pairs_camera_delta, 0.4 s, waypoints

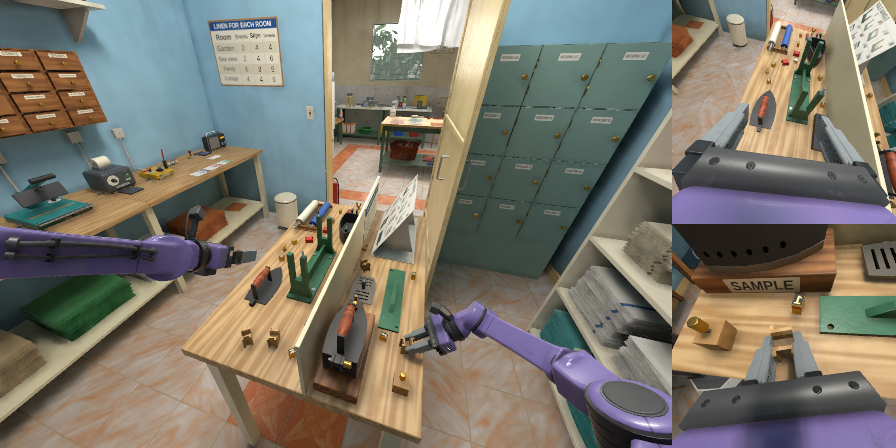R 223 362 740, -76 51 39, 8 -53 84, 27. L -267 74 645, 21 7 97, 97 14 -22, 94. Base. Head 8 32. Camera 731, 0 -85 -53

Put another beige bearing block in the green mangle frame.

R: position x=+1 y=-17 z=-11 rotation rx=+0.0 ry=+0.2 rz=+0.1 grip=-10 | L: position x=+0 y=+0 z=+0
